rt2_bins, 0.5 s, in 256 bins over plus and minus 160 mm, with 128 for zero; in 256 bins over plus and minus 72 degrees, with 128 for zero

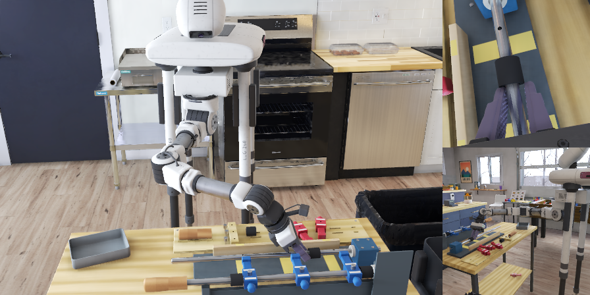R 770 380 877, -12 58 -81, 98 19 -1, 21. Base. Camera 1898 309 1670, -91 -13 -39, -13 99 -2

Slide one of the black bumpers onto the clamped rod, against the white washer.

0 117 182 128 128 127 128 209 128 128 128
